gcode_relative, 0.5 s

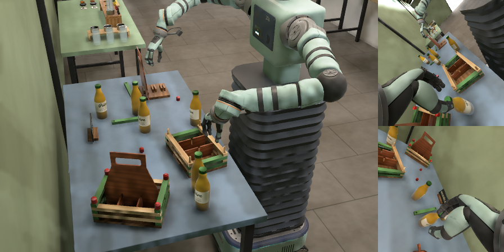R 451 -284 248, 0 -1 -100, 84 53 -1, 32, tips 13 17 104, 18 62 105, 3 62 105. L 402 348 243, 0 0 -100, -27 96 0, 34, tips 13 -16 105, 18 -62 106, 4 -63 106. Base. Camera 802 1418 1019, -24 -81 -54, -96 29 -1

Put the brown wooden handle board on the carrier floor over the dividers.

T1 G91 G1 X21.4 Y-107.0 Z25.2 A0.2 B1.0 C-18.5 S31.8
T2 G91 G1 X0.1 Y-0.3 Z0.1 A0.0 B0.0 C0.0 S34.4
